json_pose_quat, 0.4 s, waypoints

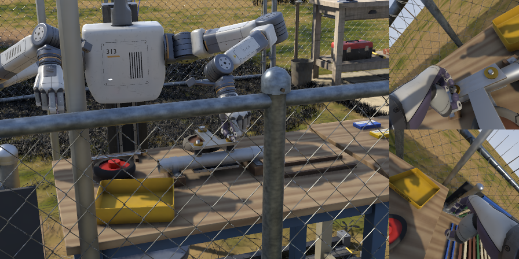R 604 -208 222, 0 0 -100, 100 -1 0, 48, tips 15 15 124, 24 78 125, 6 79 125, -10 40 66, -21 39 60. L 575 276 101, -1 1 -100, -97 -24 0, 11, tips 17 -29 106, 18 -66 108, 7 -43 68, -10 -41 60, -22 -40 54. Base. Camera 2090 -86 651, -94 16 -31, 17 98 -2
{"right": {"position": [0.604, -0.208, 0.222], "rotation": [0.000, -0.710, -0.704, 0.000], "gripper": 0.048, "thumb": [0.015, 0.015, 0.124], "index": [0.024, 0.078, 0.125], "middle": [0.006, 0.079, 0.125], "ring": [-0.010, 0.040, 0.066], "little": [-0.021, 0.039, 0.060]}, "left": {"position": [0.575, 0.276, 0.101], "rotation": [0.002, -0.788, 0.615, 0.004], "gripper": 0.011, "thumb": [0.017, -0.029, 0.106], "index": [0.018, -0.066, 0.108], "middle": [0.007, -0.043, 0.068], "ring": [-0.010, -0.041, 0.060], "little": [-0.022, -0.040, 0.054]}, "base": [0.000, 0.000, 0.000]}

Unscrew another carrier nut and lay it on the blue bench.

{"right": {"position": [0.604, -0.209, 0.221], "gripper": 0.049, "ring": [-0.010, 0.040, 0.067]}, "left": {"position": [0.577, 0.276, 0.102], "rotation": [-0.001, -0.525, 0.851, 0.001], "index": [0.018, -0.066, 0.107], "middle": [0.006, -0.043, 0.074], "ring": [-0.010, -0.039, 0.063], "little": [-0.022, -0.040, 0.056]}}
